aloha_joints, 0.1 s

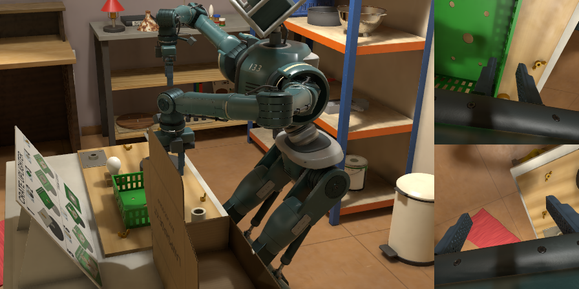R joints 145 66 -118 128 -60 96 -111, 310 -263 974, 0 0 -100, 20 98 0, 110. L joints 109 52 -109 110 -80 82 -35, 431 224 848, 0 -1 -100, -100 1 0, 30. Torso joints 254. Base. Camera 783 1568 1522, -31 -87 -39, -94 34 0
[1.907, 0.907, -1.902, 1.924, -1.392, 1.432, -0.607, 0.27, 2.535, 1.157, -2.062, 2.235, -1.041, 1.676, -1.931, 1.00, 0.254, 0.000, 0.000, 0.000]

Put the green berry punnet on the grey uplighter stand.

[1.903, 0.905, -1.903, 1.923, -1.396, 1.429, -0.609, 0.27, 2.535, 1.157, -2.062, 2.234, -1.041, 1.676, -1.931, 1.00, 0.254, 0.000, 0.000, 0.000]
